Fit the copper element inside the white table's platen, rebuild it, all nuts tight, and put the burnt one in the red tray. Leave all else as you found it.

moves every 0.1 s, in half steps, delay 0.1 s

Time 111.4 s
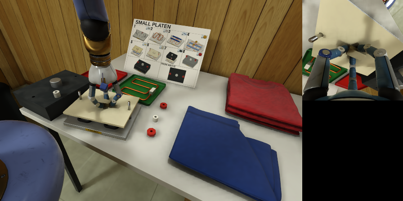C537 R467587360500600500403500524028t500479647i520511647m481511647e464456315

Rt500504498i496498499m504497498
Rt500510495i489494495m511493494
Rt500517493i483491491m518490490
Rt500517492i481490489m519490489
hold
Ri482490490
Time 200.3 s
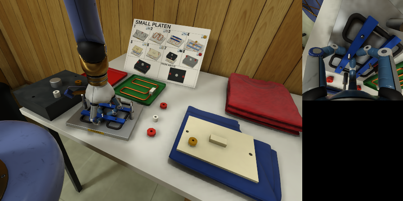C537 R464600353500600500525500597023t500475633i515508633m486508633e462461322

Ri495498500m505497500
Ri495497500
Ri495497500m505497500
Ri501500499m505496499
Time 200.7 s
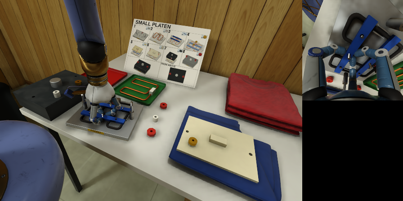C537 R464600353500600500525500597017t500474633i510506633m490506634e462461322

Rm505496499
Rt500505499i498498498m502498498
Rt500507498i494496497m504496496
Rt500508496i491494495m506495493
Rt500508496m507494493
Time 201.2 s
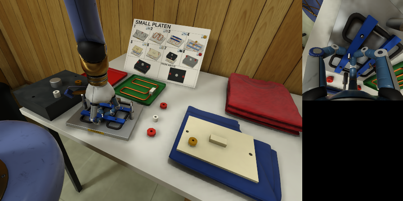C537 R464600353500600500525500597013t500476633i508506632m493506633e462461322

hold
Rm506494495
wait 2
R500486500
R500472500
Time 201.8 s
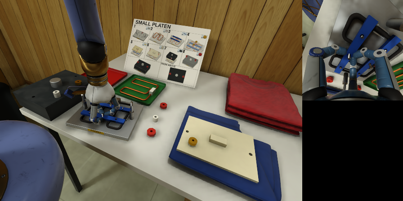C537 R464599353500600500525500597011t500476633i507506631m494506632e462461322

R500464500
R499460498
R498442501500502500500
R493422508500504500500
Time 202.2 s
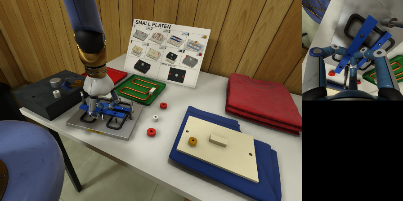C537 R464591353501600500525500597011t500476633i507506631m494506632e461457317

R479414525498506501500
R464420544498508501500
R447450566500508500500
R432480581501508502500
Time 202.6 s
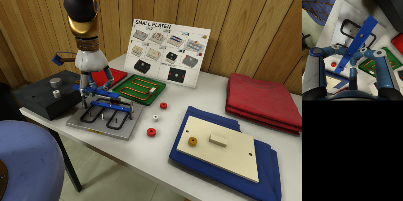C537 R459574360501600500530500595011t500476633i507506631m494506632e456449308

R426496588499508503500
R426498588500506500500e480534558
R428500587500506500500
R428500587503508501500
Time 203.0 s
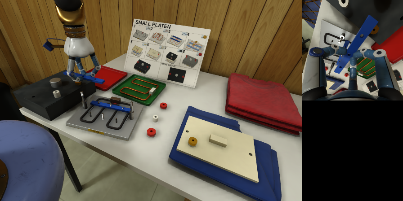C537 R443573379501600499535500594011t500476633i507506631m494506632e451454318

R425500586503508501500
R427502585503508501500
R433516583503508501500
R441536573503506501500
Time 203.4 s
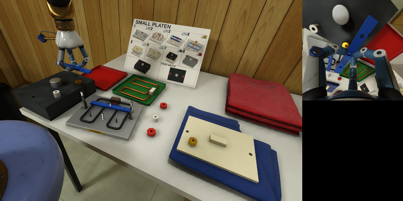C537 R426575399500600499541501591011t500476633i507506631m494506632e441467333

R458556549502506499500
R479568525502506499500
R494560510
R499542503
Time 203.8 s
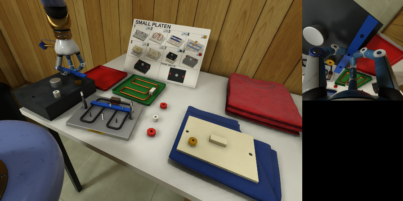C537 R420586406501600499545501590011t500476633i507506631m494506632e437476341

R502520499
R502506499
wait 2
Rt500503499i497497498m503497497
R502500499t500501500i499500500m501500500
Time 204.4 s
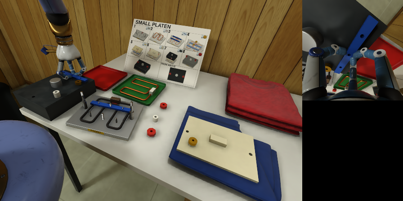C537 R420590406501600500544500590011t500477632i507506631m494506632e437479342

Rt500499500i501500500m499500500
R502500499t500498500i502501500m499501500
Rt500498499i502501499m498501499
Rt500497500i503501500m497501500
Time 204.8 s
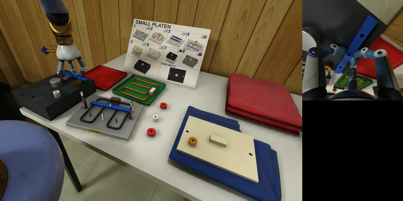C537 R420590406501600500544500590014t500475633i508507632m493507633e437479342

Rt500492501i513506500m487506500
Rt500492502m486506500
Rt500493502i510504501
Rm495502500
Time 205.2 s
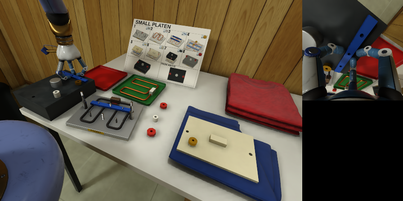C537 R420590406501600500544500590031t500469632i517511632m484511632e437479342

Rt500497501m498500500
hold
Rt500499500
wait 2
R500478500t500501500i503502500m497502500
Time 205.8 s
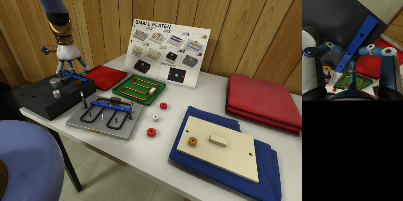C537 R420590406501600500544500590039t500467632i521512633m478512632e437479342

R506456495t500502501i502501500m498501500
R530452475500496500500t500506500i503501500m498501500
R557464454500492500500t500505500
R575480441500490500500
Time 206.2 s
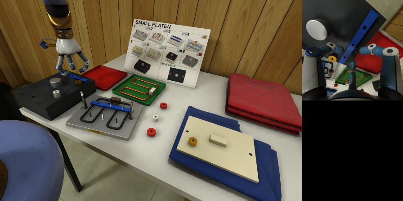C537 R424582403501600500543499590040t500470633i524514633m476514632e438474339

R583494434498490501500
R585500433498492501500
R585500433497492499500
R583498434497490499500e549474459
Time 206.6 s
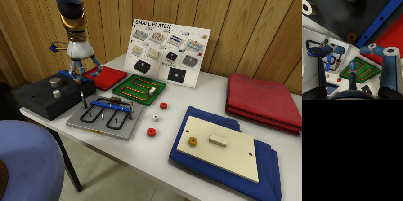C537 R442580389500600501536499593040t500472633i524514633m476514632e448464330

R583500434497490499500e550476458
R583502434500492500500
R580510438500492500500
R565528448497492499500
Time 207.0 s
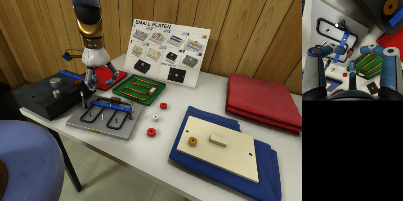C537 R459581375500600501530499595040t500472633i524514633m476514632e458458320

R547546464497492499500
R526548480
R510538493500498500500
R502522499
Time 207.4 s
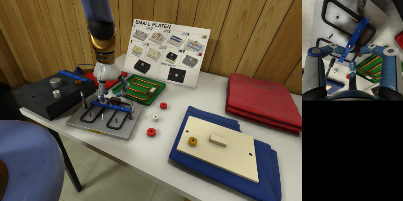C537 R468590368500600500525500597040t500472633i524514633m476514632e465460319

R500508500
R500502500
hold
hold
hold
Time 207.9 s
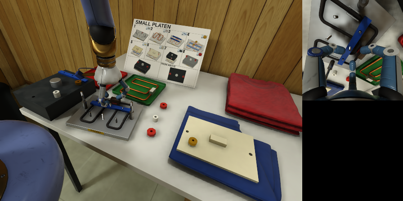C537 R468592368500600500525500597040t500472633i524514633m476514632e465462321

hold
R500520500500498500500
R500538500
R500540500
R500530500
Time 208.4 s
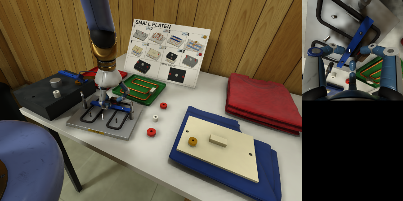C537 R468596368500600500524500597040t500472633i524514633m476514632e466465323

R502516499
R500504500
hold
Ri500501501m499501501
